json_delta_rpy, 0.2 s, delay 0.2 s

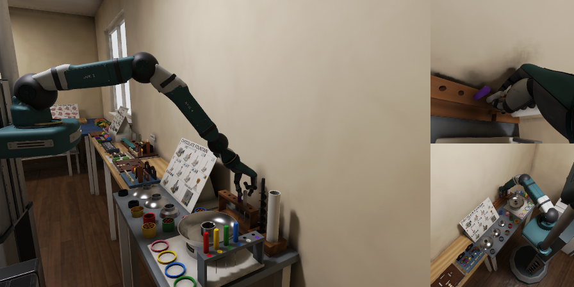R 742 -107 153, -1 0 -100, 98 -17 -1, 10, tips 15 29 124, 15 63 125, 7 44 75. Base. Camera 325 -962 564, 31 92 -22, 95 -32 0

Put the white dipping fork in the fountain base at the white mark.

{"arm": {"grip": 0.02, "index": {"index_x": 0.2, "index_y": -1.6, "index_z": 0.0}}}
